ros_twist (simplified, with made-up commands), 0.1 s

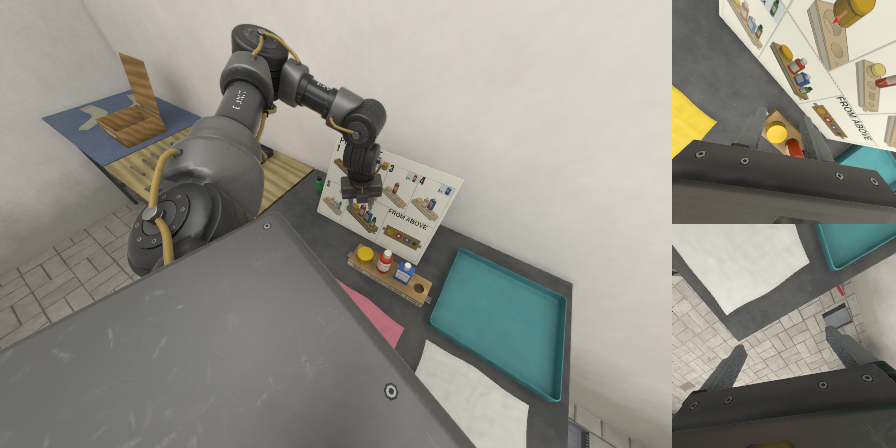R 384 -332 200, 0 0 -100, 100 0 0, 110. L 460 396 195, 17 7 -98, 79 -60 9, 47. Base. Camera 97 60 712, 39 49 -78, 79 -62 0

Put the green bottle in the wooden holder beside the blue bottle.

right_twist: {linear: {x: 0.000, y: 0.000, z: 0.000}, angular: {x: 0.00, y: 0.00, z: 0.00}}
right_gripper: {position: 0.110}
left_twist: {linear: {x: -0.001, y: 0.232, z: 0.041}, angular: {x: 0.27, y: -0.11, z: -1.01}}
left_gripper: {position: 0.047}
cmd_vel: {linear: {x: 0.000, y: 0.000}, angular: {z: 0.00}}
